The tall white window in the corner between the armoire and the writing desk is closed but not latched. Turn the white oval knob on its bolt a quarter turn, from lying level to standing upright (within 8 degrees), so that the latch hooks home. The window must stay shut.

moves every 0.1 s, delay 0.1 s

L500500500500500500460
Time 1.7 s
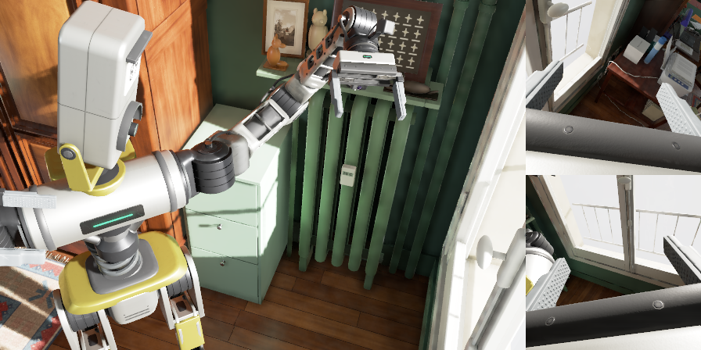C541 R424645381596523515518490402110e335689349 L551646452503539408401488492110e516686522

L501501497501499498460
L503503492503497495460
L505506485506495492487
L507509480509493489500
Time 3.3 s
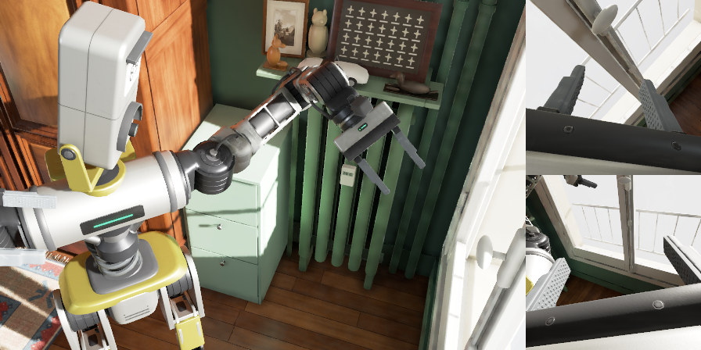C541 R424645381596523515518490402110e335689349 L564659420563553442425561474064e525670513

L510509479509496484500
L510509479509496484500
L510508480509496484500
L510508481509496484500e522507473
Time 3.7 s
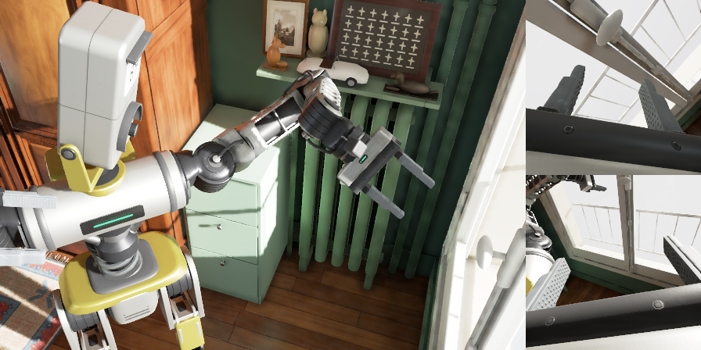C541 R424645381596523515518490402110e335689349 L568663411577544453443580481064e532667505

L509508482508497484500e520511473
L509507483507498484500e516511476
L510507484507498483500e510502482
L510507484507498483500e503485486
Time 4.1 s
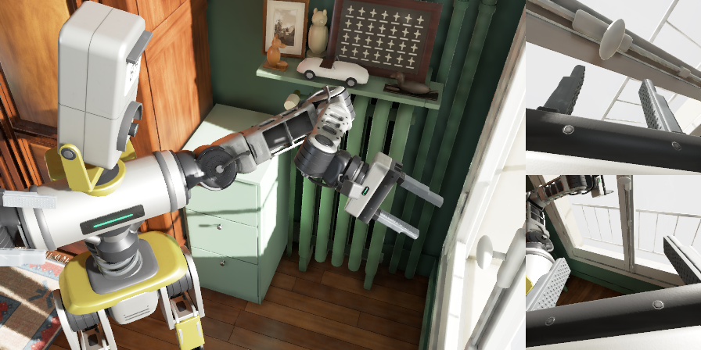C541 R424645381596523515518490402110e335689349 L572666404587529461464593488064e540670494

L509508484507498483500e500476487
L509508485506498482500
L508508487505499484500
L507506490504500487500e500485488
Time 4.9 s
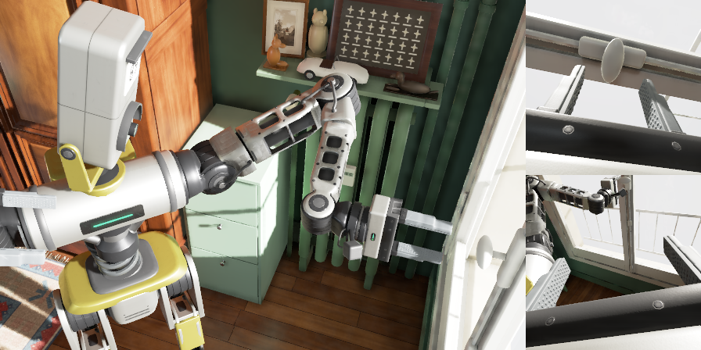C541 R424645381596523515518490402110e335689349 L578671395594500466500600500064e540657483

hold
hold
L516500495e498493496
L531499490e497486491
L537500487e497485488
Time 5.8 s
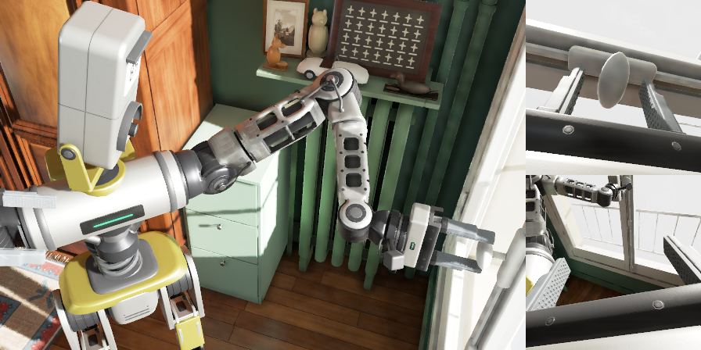C541 R424645381596523515518490402110e335689349 L594671390594500467500600500064e539650477

L503499499
L500500500
hold
L500501500500500500460
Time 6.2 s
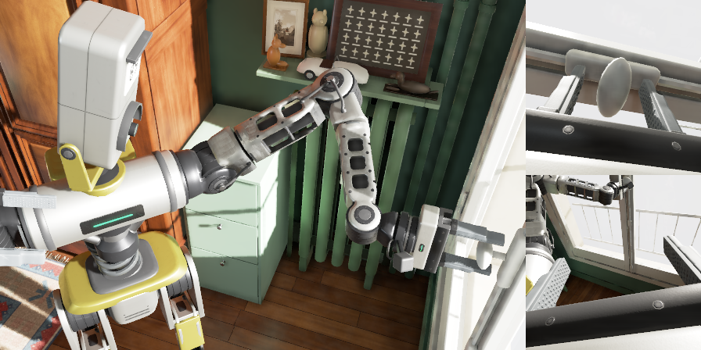C541 R424645381596523515518490402110e335689349 L597670389594500466500600500064e539650476

L500500500500500500460
L500500500500500500460
L500500500500500500466
L500500500499500500500
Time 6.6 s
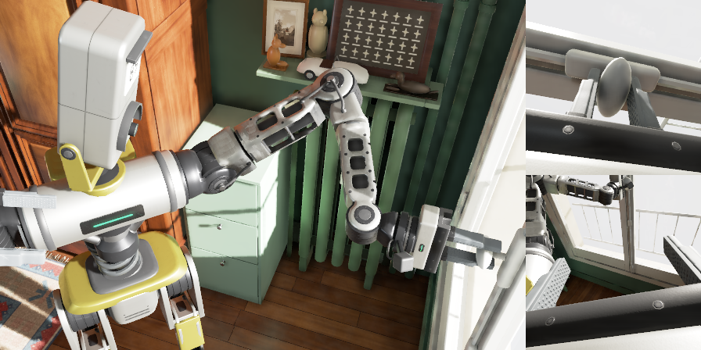C541 R424645381596523515518490402110e335689349 L597671389594500466500600500031e539650476

L500500500494500502500e500500500
L501500500487500505500e500499499
L501500500474500509500e500499499
L501500499462500513500e500500499
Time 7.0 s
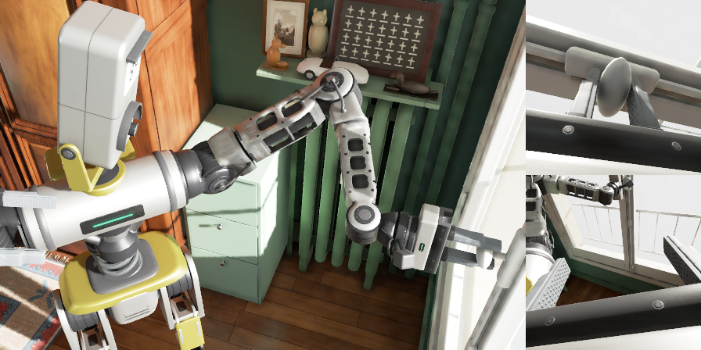C541 R424645381596523515518490402110e335689349 L597670389594500466497600491031e539650476

L501500499454500516500e500501500
L501501499450500518500e500501500
L501501499448500518500e500500500
L501501499449500518500e501501499
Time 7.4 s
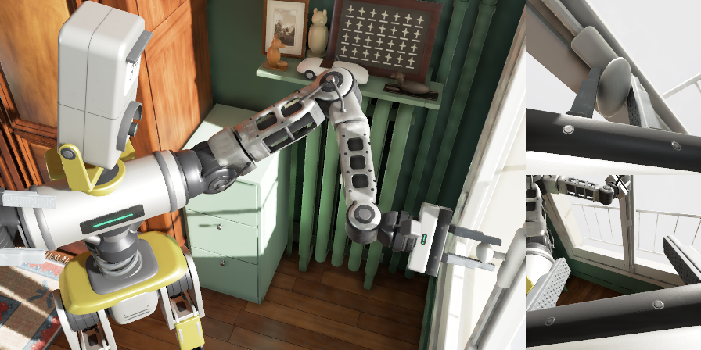C541 R424645381596523515518490402110e335689349 L597670389594500466477572435031e539650476

L501501499455500516500e501500499
L501501499464500513500e500499499
L501502498475500509500e500499499
L501502498485500505500
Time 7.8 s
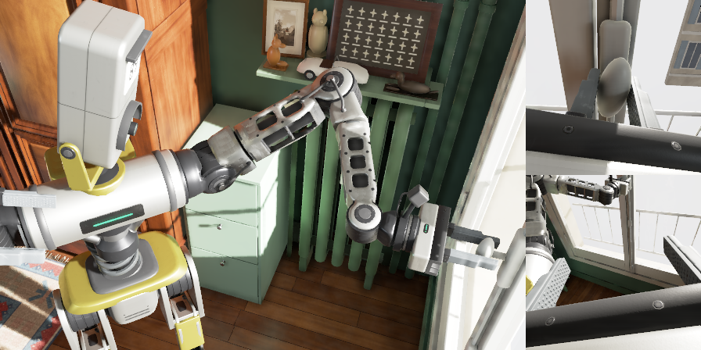C541 R424644381596523515518490402110e335689349 L597670389594500466467512407031e539649476

L501502498493500502500e500500499
hold
hold
hold
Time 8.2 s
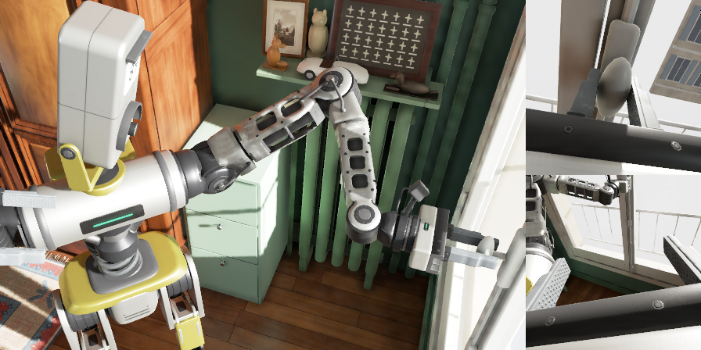C541 R424645381596523515518490402110e335689349 L597670389594499466466498406031e539649476

L500502498501500501540
L498502499502500500540
L493501501501500500539
L485499505
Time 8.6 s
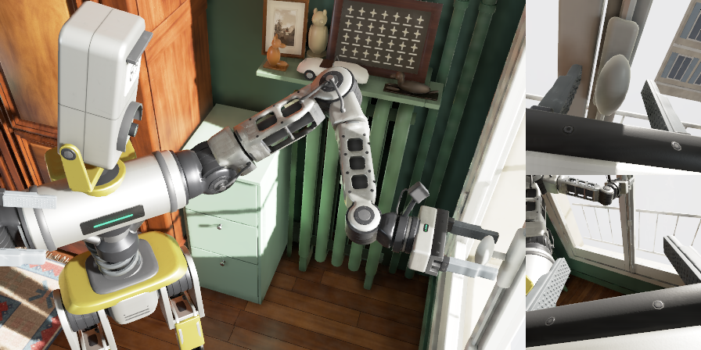C541 R424645381596523515518490402110e335689349 L596671389594500466466500406071e539649476

L473499510500500500500
L462500514
L454500517e494496512
L452500518e493493509
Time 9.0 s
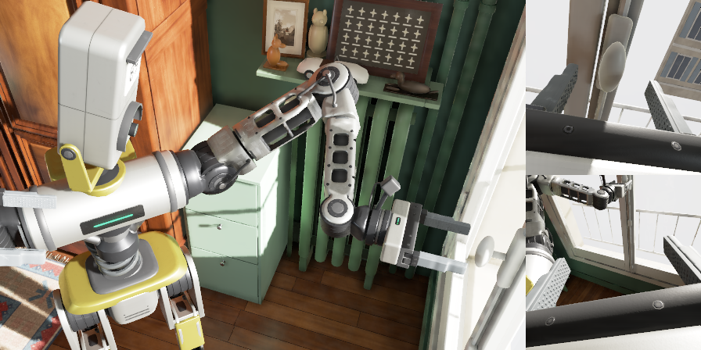C541 R424645381596523515518490402110e335689349 L583671393594500466466500406079e538649480

L458500515e494493505
L467500512
L482500507
hold
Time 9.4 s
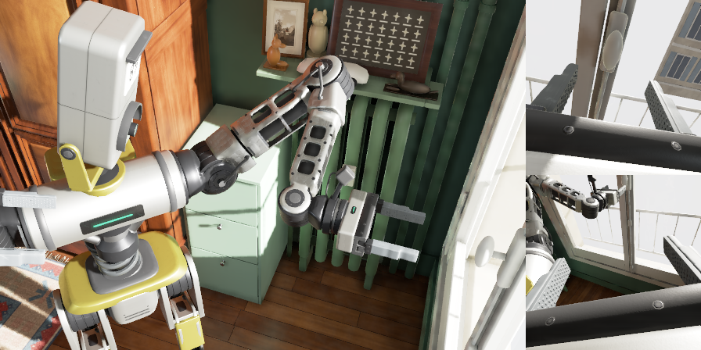C541 R424645381596523515518490402110e335689349 L567671399594500466466500406079e535647483

L500500500
hold
hold
hold
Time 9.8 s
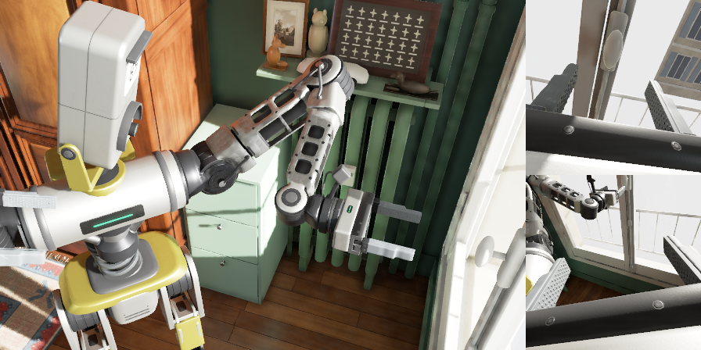C541 R424645381596523515518490402110e335689349 L566671400594500466466500406079e535647483

hold
hold
hold
hold
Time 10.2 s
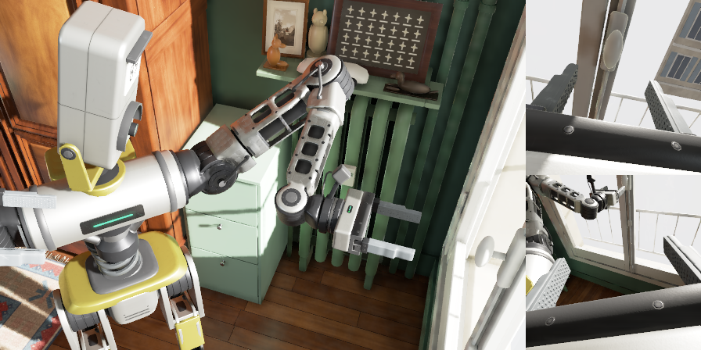C541 R424645381596523515518490402110e335689349 L566671400594500466466500406079e535647483

done
